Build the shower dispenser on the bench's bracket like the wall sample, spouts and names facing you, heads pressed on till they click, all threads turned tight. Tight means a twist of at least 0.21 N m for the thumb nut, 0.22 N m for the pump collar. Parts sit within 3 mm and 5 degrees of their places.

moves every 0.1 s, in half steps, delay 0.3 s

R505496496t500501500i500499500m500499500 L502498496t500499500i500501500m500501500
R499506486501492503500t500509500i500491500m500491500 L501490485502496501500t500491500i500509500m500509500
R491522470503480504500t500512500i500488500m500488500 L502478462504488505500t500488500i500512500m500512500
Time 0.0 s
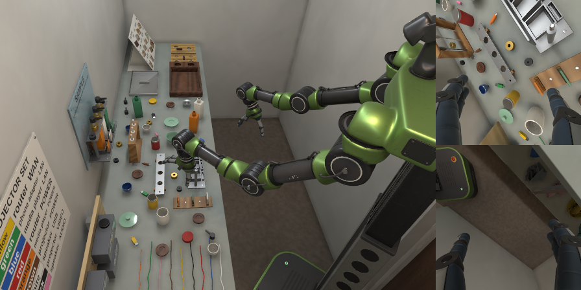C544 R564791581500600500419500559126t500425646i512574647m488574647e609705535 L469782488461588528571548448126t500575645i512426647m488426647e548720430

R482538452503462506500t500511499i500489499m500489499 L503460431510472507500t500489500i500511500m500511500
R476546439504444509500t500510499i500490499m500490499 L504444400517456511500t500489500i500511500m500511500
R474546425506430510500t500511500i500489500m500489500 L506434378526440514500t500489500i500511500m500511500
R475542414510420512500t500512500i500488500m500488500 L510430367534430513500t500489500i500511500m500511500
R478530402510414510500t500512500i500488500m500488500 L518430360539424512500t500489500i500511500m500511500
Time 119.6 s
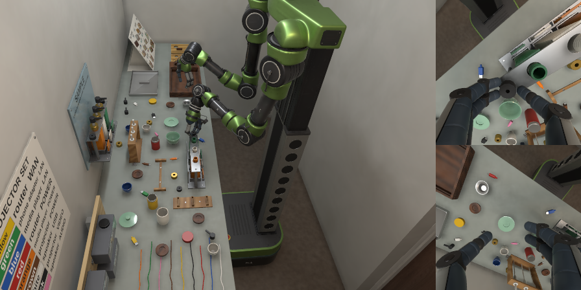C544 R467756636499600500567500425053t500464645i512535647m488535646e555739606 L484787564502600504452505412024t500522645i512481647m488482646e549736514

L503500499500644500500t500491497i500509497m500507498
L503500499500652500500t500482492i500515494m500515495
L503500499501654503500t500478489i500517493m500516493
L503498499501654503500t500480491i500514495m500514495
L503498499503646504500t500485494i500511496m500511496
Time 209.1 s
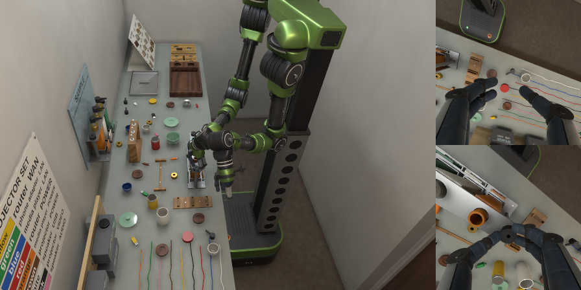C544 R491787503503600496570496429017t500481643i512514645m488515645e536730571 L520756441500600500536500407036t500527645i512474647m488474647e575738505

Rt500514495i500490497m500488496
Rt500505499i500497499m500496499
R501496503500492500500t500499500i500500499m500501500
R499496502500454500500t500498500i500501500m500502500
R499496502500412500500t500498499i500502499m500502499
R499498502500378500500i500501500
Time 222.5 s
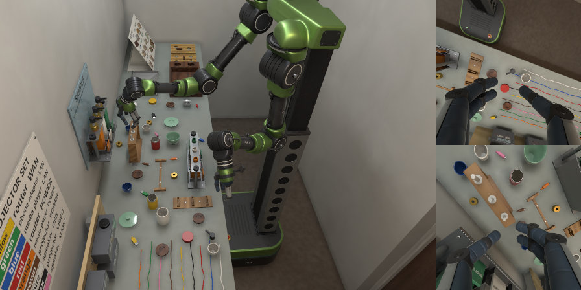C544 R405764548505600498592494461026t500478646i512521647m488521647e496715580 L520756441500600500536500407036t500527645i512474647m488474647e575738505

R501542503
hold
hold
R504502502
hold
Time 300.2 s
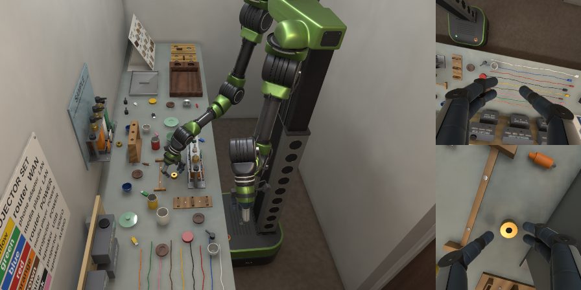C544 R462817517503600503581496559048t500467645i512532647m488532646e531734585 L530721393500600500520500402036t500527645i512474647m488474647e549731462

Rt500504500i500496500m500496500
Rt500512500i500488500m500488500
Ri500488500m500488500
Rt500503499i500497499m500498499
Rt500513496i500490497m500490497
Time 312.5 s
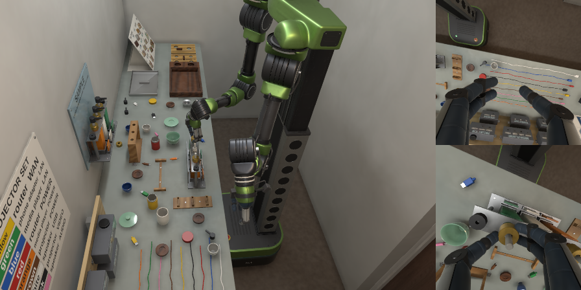C544 R486784551502600496553495415023t500478644i512518645m488518645e549739604 L530721393500600500520500402036t500527645i512474647m488474647e549731462

R501496503500458500500t500499500i500501500m500501500
R501496503500418500500t500498500i500502500m500502500
R501496503500386500500t500498500i500503500m500503500
R501498503499370502500
R501498503499364502500
R501498503499362502500t500499500i500502500m500502500
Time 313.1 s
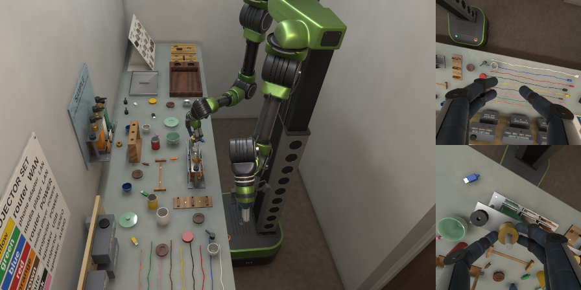C544 R486784551504600497572495431029t500475644i512521646m488520646e552739607 L530721393500600500520500402036t500527645i512474647m488474647e549731462

R500498500498362504500i500504500m500504500
R500498500498370504500t500502501i500497501m500497501
R500498500497406505500
R501500503498452504500t500503501
R501500503499516502500t500500501i500499500m500499500
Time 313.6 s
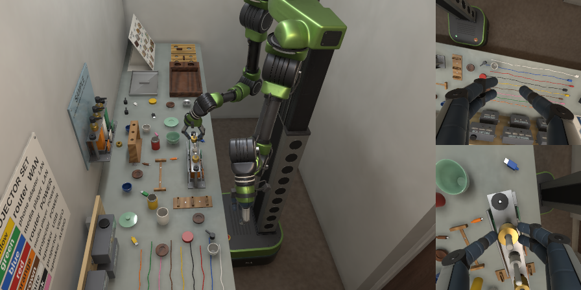C544 R486784551506600502597494525033t500474645i512524646m488524646e560738615 L530721393500600500520500402036t500527645i512474647m488474647e549731462

R503500504498570499500t500512496i500491497m500491497
R503500504498608499500t500523490i500482493m500482493
R502500501499624502500t500527487i500479491m500478491
R501498503501632503500t500524489i500481492m500480492
R501498503501634503500t500524490i500480493m500479492
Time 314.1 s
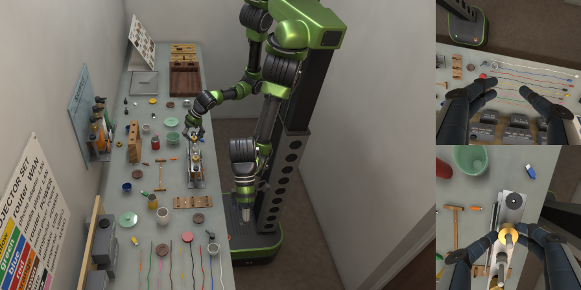C544 R486784551506600501598494517025t500477645i512519646m488519646e560738615 L530721393500600500520500402036t500527645i512474647m488474647e549731462

R502498501501634503500
R502498501501628503500t500518493i500485495m500484494
R499496502502594501500t500506498i500495498m500494498
R499496502502548501500t500499500i500501500m500501500
R500498504503482499500t500498500i500502500m500502500
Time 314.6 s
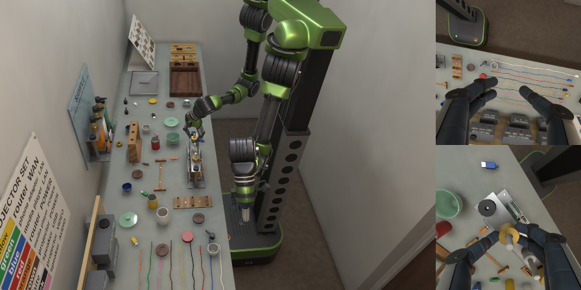C544 R486784551504600497580495441024t500478644i512519646m488519646e552739607 L530721393500600500520500402036t500527645i512474647m488474647e549731462

R501498503500430500500t500498500i500503500m500503500
R501498503500392500500t500498500i500503500m500503500
R501498503500376500500
R502498501500370500500
R502498501499368502500i500503500m500503500
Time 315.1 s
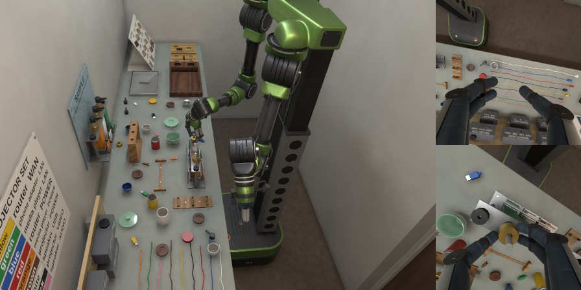C544 R485784551504600497575495434031t500475644i512522646m488522646e553739608 L530721393500600500520500402036t500527645i512474647m488474647e549731462

R502498501499366502500m500503500
R500498500498374504500t500502501i500496500m500496500
R499498502498408504500t500503501i500496500m500495500
R501498503498454504500t500503501i500496500m500495500
R503498504498518504500t500504500i500496500m500496500
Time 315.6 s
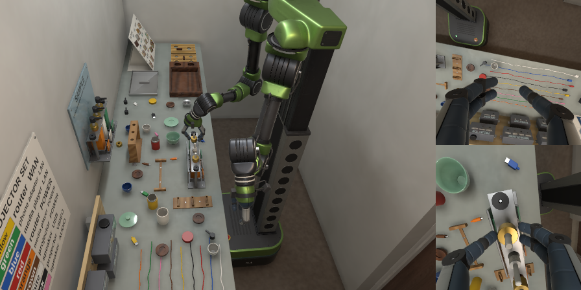C544 R486784551506600502597494525034t500474645i512525646m488525647e560738615 L530721393500600500520500402036t500527645i512474647m488474647e549731462

R503500504499572502500t500506498i500496499m500496499
R503500504497608501500t500518493i500487496m500487495
R501500503499624502500t500527487i500480492m500479491
R501500503499630502500i500480492
R501498503501634503500m500480492
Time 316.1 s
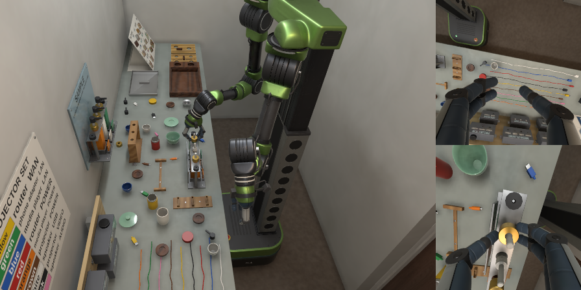C544 R486784551505600502597495524027t500477645i512521646m488520647e560738615 L530721393500600500520500402036t500527645i512474647m488474647e549731462

R502498501502634501500t500525489i500480492m500479492
R502498501502628501500t500519493i500484495m500484495
R502496501502594501500t500507498i500495499m500494499
R501496503502548501500t500499500i500501500m500501500
R501498503502484501500t500498500i500502500m500502500
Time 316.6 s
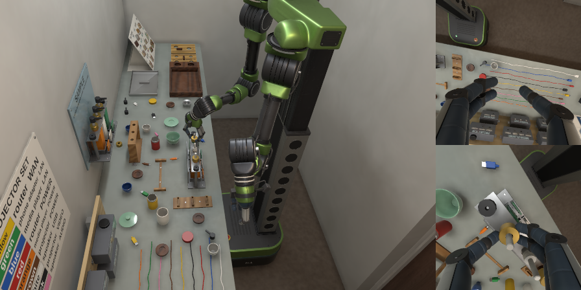C544 R486785551504600497580495441024t500479644i512520646m488519646e552739607 L530721393500600500520500402036t500527645i512474647m488474647e549731462

R501498503500430500500t500498500i500503500m500503500
R501498503500392500500t500498500i500503500m500503500
R501498503500376500500
R501498503500370500500
R502498501499368502500
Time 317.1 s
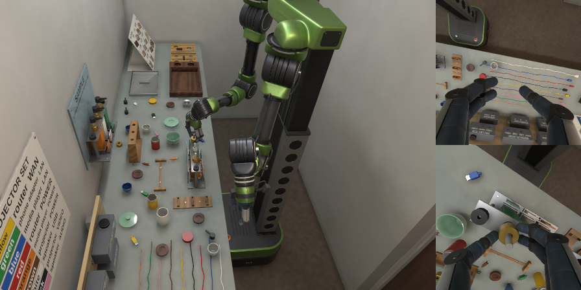C544 R486784551504600497580495441031t500475645i512523646m488523646e553739608 L530721393500600500520500402036t500527645i512474647m488474647e549731462

R500498500499366502500
R500498500498374504500t500503501i500496500m500496500
R499498502498408504500t500499501
R501498503498454504500i500496500m500495500
R501500503499518502500t500504499m500498500
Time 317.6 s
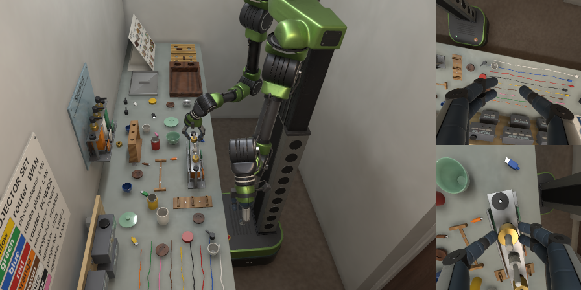C544 R486784551506600502597494525032t500474645i512524646m488523646e560738615 L530721393500600500520500402036t500527645i512474647m488474647e549731462

R503500504499570502500t500517495i500490497m500490497
R503500504499608502500t500521492i500487495m500487495
R501500503499624502500t500515495i500489496m500488496
R501498503499632502500t500516494i500488496m500487495
R501498503499634502500t500518493i500486495m500486494
